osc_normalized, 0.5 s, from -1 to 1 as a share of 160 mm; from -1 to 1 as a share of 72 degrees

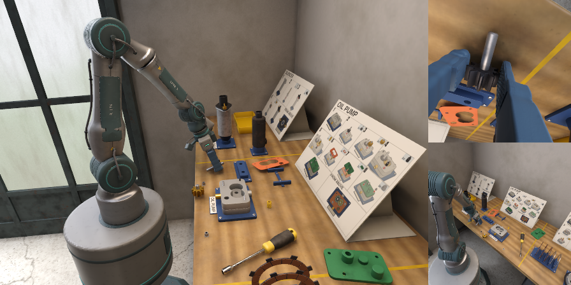R 400 139 20, 32 1 -95, 0 100 1, 41. Base. Camera 236 -830 569, 15 90 -42, 98 -20 -7

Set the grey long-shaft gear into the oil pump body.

[-0.002, -0.004, 0.101, -0.007, 0.056, 0.074, 0.97, 0.000, 0.000, 0.000]
